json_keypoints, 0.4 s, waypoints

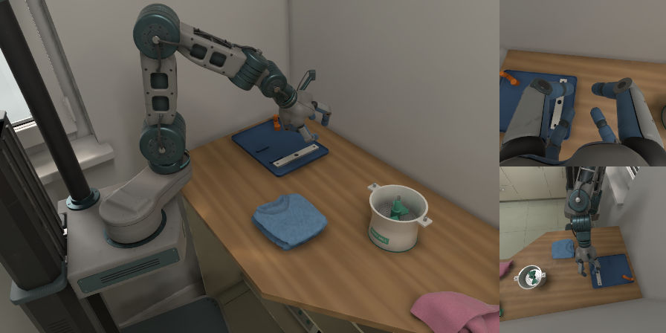R 619 110 169, 58 19 -79, -32 -84 -44, 50, tips 0 -35 158, 35 0 157, 0 34 158, -34 0 158. Base. Camera 129 -781 793, 24 76 -60, 93 -36 -8
{"arm": {"points": [550.1, 86.9, 263.7, 630.5, 139.7, 183.9, 608.3, 80.7, 153.3], "thumb": [0.0, -34.8, 157.6], "index": [34.5, 0.0, 157.2], "middle": [0.0, 34.3, 157.7], "ring": [-34.2, 0.0, 157.7]}, "base": [0.0, 0.0, 0.000]}

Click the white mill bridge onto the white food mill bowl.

{"arm": {"points": [579.2, 159.0, 251.8, 626.3, 203.0, 144.6, 592.7, 143.6, 128.4], "thumb": [0.0, -34.4, 157.5], "middle": [0.0, 34.7, 157.5]}, "base": [0.2, 0.0, 0.000]}
